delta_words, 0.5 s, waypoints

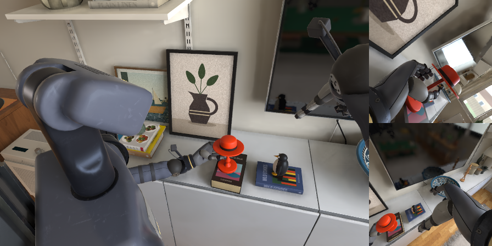R 279 307 429, -18 85 49, 92 -3 39, 96, tips 15 -9 124, 24 103 125, 7 102 125, -10 40 66, -22 39 59. L 114 676 669, 87 -23 -43, -43 7 -90, 41, tips 15 -19 124, 21 -75 125, 4 -75 125, -13 -76 122, -27 -78 109. Camera 799, -4 61 79, 100 7 0

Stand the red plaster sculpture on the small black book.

R right 0t500500500i500500500m500500500r500500500l500501500 L left 82 up 8 away 28 tipaway 0 open 1t500500499i500500500m500500500r500500500l500500500
